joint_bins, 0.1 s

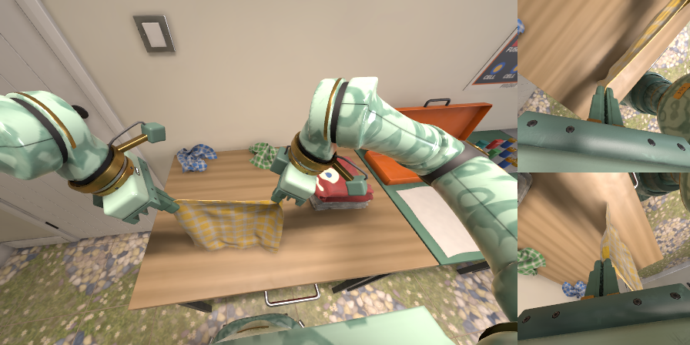R joints 78 35 -58 135 127 -125 -108, 357 -80 1042, 13 27 -95, -91 42 0, 2. L joints 115 55 -96 138 119 -84 -136, 360 139 1045, 14 -28 -95, -90 -44 -1, 2. Torso joints 314. Base. Head -8 48. Camera 153 -11 1348, 66 -9 -74, -14 -99 0

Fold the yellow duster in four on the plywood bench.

121 127 128 126 120 128 123 0 122 128 127 125 121 130 125 12 128 128 128 128 128 128
